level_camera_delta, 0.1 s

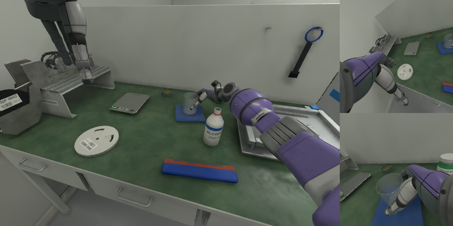R 117 389 660, -75 66 8, 10 0 99, 93, tips 15 -7 124, 21 101 125, 4 100 126, -13 101 122. L -155 80 261, 0 100 0, 49 0 -87, 96, tips 15 12 123, 21 -106 124, 4 -106 125, -13 -107 122. Camera 465, 0 57 82, 100 0 0

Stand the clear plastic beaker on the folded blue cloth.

R522485497500500500499t500500500i500500500m500501500r500500500 L500500500
